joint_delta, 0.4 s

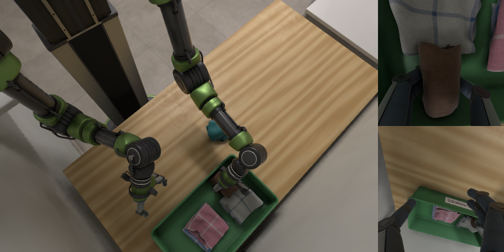R joints -28 -6 119 -48 -95 -99, 467 -128 915, 27 -1 -96, -46 87 -14, 100, tips 0 -58 146, 12 58 146, -12 58 146. L joints -2 16 77 47 -88 96, 572 110 810, 1 -12 -99, 7 -99 12, 20, tips 0 19 146, 12 -19 147, -12 -17 147. Torso joints 651. Base. Camera 561 -53 1750, -26 20 -94, 60 80 1

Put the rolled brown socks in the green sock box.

R500500500500500500501t500500500i500500500m500500500 L496502500492500506577t500540499i500461499m500460499 B500500500
